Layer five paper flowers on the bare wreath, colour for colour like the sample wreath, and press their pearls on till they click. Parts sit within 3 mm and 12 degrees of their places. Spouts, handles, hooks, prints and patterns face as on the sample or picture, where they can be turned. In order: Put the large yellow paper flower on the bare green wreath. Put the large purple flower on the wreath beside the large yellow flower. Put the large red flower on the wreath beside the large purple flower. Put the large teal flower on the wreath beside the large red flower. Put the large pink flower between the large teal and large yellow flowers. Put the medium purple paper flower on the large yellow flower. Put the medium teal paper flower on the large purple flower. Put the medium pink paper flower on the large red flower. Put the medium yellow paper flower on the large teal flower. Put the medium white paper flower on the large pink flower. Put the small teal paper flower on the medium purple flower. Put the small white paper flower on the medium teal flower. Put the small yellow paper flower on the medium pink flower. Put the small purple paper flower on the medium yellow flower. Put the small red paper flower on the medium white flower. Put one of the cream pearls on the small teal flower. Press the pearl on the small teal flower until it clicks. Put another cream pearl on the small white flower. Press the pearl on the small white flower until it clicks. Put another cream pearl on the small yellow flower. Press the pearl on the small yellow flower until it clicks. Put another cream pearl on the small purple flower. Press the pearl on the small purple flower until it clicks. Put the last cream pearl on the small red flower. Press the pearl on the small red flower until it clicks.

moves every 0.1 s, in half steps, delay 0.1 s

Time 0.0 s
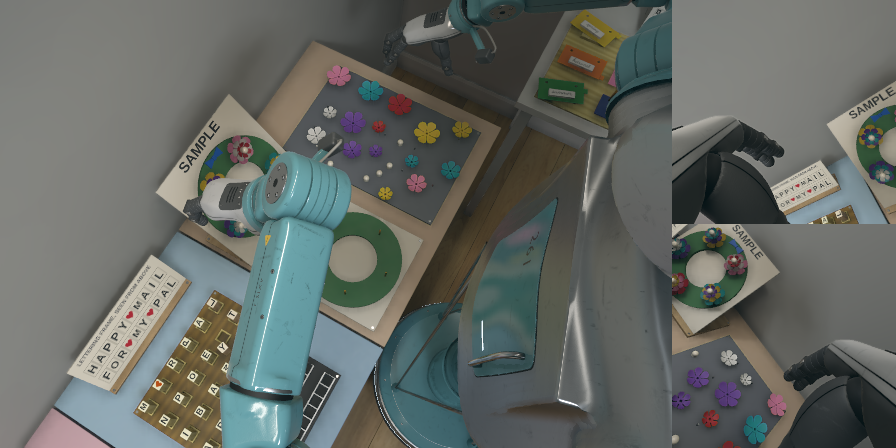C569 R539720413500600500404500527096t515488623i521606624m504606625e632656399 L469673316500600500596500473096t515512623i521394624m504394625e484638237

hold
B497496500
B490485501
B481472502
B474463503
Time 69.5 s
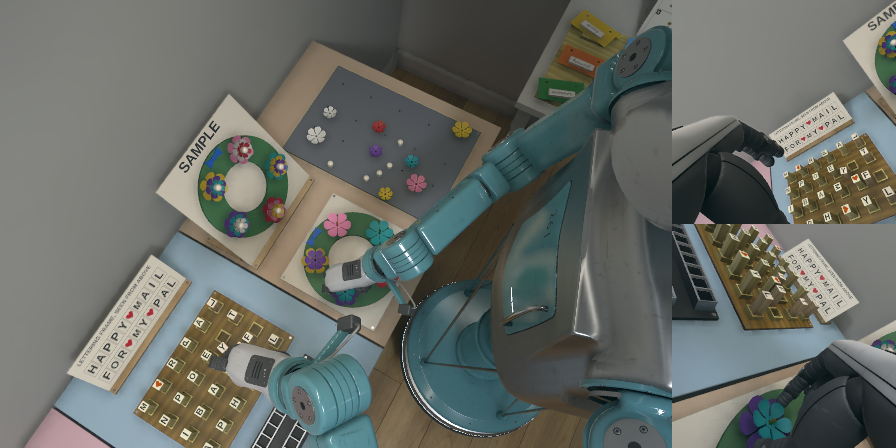C569 R502769315500600500400500501023t516520624i515573626m506543571e581727364 L473702270500600500596500474096t515512623i521394624m504394625e521676198

Rt500497500i500502500
R500496500t500497500i500503500
R502484501t500493500i500508500m500500501
R506472510t500495500i500507500m500500502
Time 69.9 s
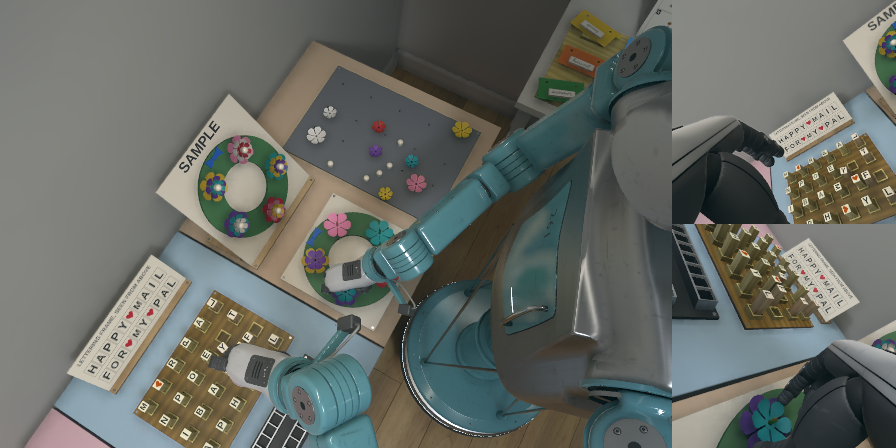C569 R502769315500600500400500501026t515518624i515575626m506543571e581727364 L473702270500600500596500474096t515512623i521394624m504394625e521676198

R521468533500504500500i500504500m500500503e513504531
R539468560500508500500e532508552
R553480581500510500500e552508565
R561492592500512500500e566504569
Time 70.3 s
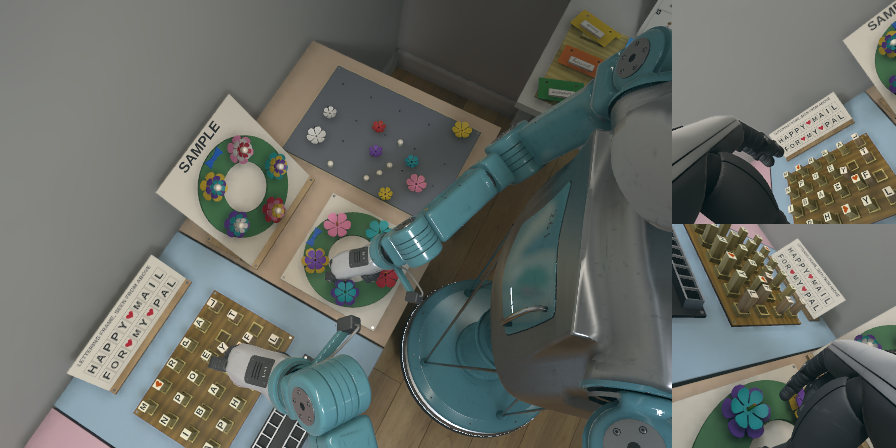C569 R508762323500600500400500505034t515513624i515581626m506543574e587728373 L473702270500600500596500474096t515512623i521394624m504394625e521676198

R564498595501512498500
R563500597501512498500
R563502597500512500500
R563502597500512500500
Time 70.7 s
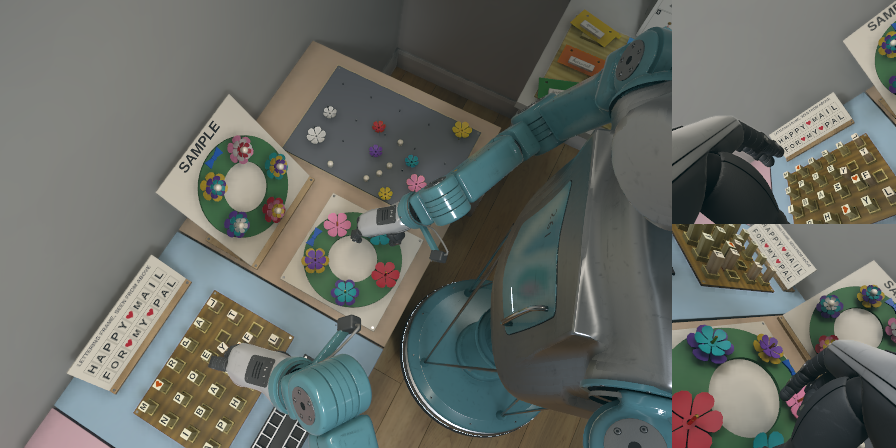C569 R519761341500600500401500512034t515513624i515581626m506543574e599727385 L473702270500600500596500474096t515512623i521394624m504394625e521676198

R564500595501512498500e574466574
R562502594501514498500e573456573
R557508590500512500500e571450568
R553516581500510500500e566448556
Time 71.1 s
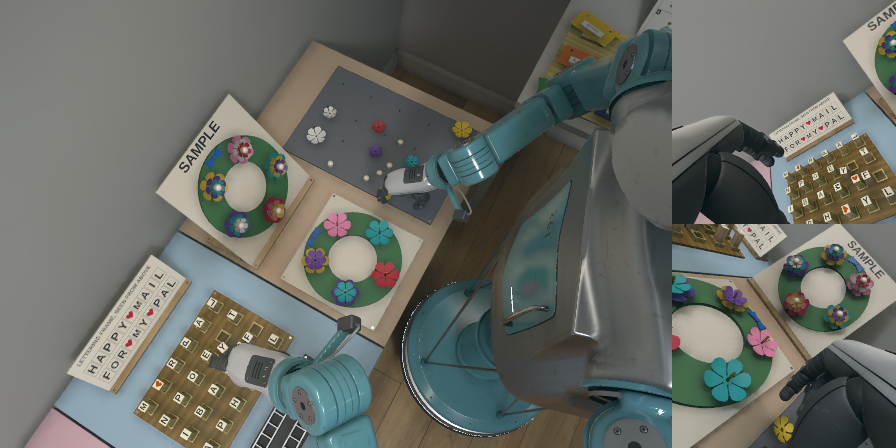C569 R534762364500600500403500522034t515513624i515581626m506543574e619718404 L473702270500600500596500474096t515512623i521394624m504394625e521676198

R541530561501508498500e549462536
R525540540e530478515
R511536519502502501500e517494502
R504526506e506500496
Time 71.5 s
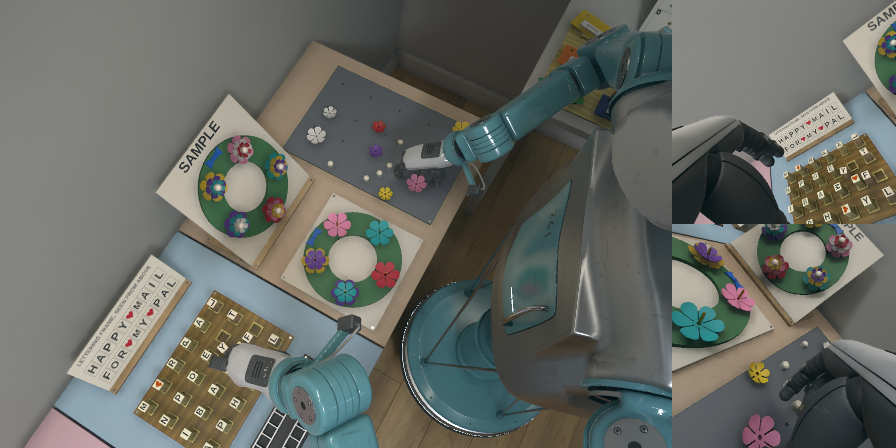C569 R542768375500600500404500527034t515513624i515581626m506543574e627712409 L473702270500600500596500474096t515512623i521394624m504394625e521676198

R502514501
hold
hold
R500510500t500504500i500497500
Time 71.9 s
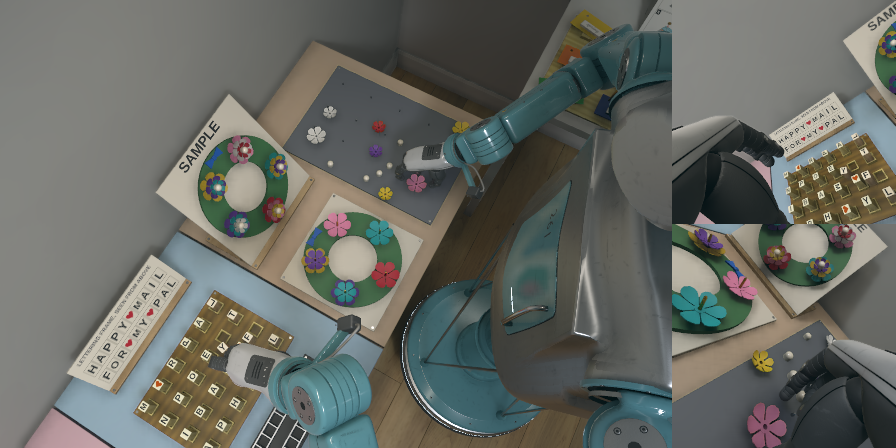C569 R542771375500600500404500527034t515513624i515581626m506543574e627712408 L473702270500600500596500474096t515512623i521394624m504394625e521676198

R500518500t500506500i500495500
R500514500
Rt500504500i500494500
Rt500503500i500494500
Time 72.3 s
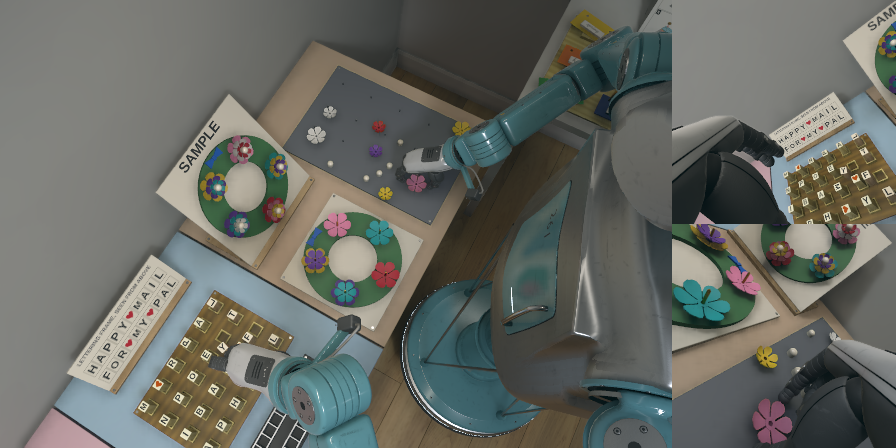C569 R542773376500600500404500527027t515518624i515577626m506543574e627713408 L473702270500600500596500474096t515512623i521394624m504394625e521676198

Rt500499500i500499500
Rt500502500i500498499m500500499
R500498500m500500498
R500488500t500504500i500497500
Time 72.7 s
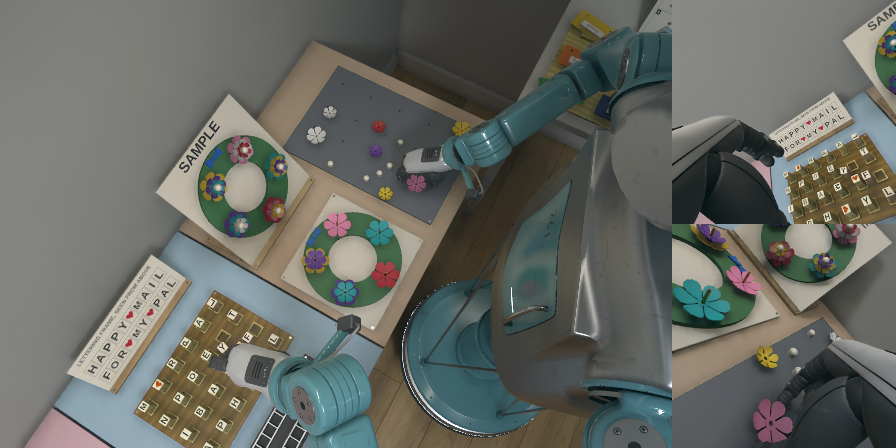C569 R542773375500600500404500527026t515518624i515574625m506543573e627713408 L473702270500600500596500474096t515512623i521394624m504394625e521676198

R498474495i500497500m500500498
R492458480500498500500
R486448461500494500500
R477458434500490500500m500500499
